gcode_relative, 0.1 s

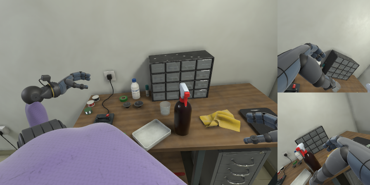R 558 -94 265, -16 92 -36, 98 19 5, 83, tips 17 -11 104, 26 92 107, 7 92 107. L 320 491 354, 80 -52 -29, -57 -81 -11, 65, tips 17 1 105, 26 -80 107, 7 -80 107. Camera 117 -118 626, 54 66 -52, 72 -68 -11

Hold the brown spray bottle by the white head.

T1 G91 G1 X-0.6 Y2.8 Z-1.1 A0.2 B-1.0 C0.0 S82.6
T2 G91 G1 X10.2 Y3.9 Z2.6 A3.9 B0.8 C0.7 S60.7
T2 M100 (thumb) 0.0 1.0 0.0
T2 M100 (middle) 0.0 -1.4 -1.1
